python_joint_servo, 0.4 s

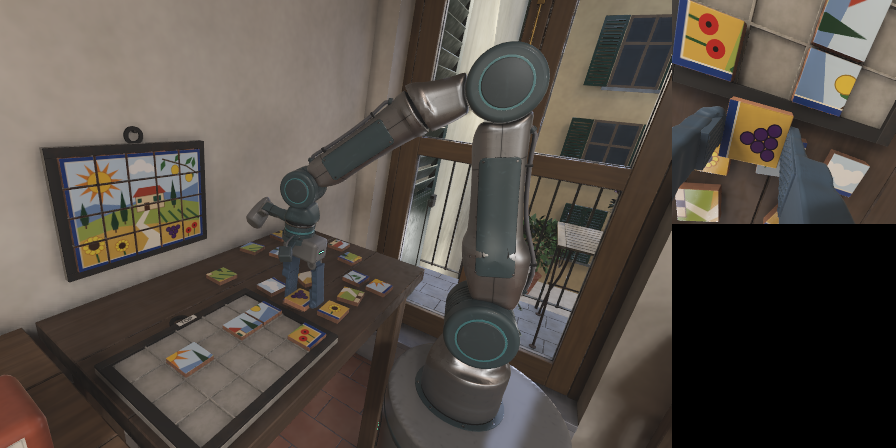R joints -11 3 127 -2 47 103, 412 63 915, 6 -2 -100, 100 -2 6, 55. Torso joints 46. Base. Camera 27 610 1332, 44 -83 -35, -86 -50 10
arm.servo_j([-0.183, 0.049, 2.223, -0.039, 0.814, 1.800])
arm.gripper.move(0.055)
torso.move(0.046)
base.move(0.000, 0.000, 0.000)

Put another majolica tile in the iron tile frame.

arm.servo_j([-0.433, 0.026, 2.249, -0.035, 0.826, 2.062])
arm.gripper.move(0.049)
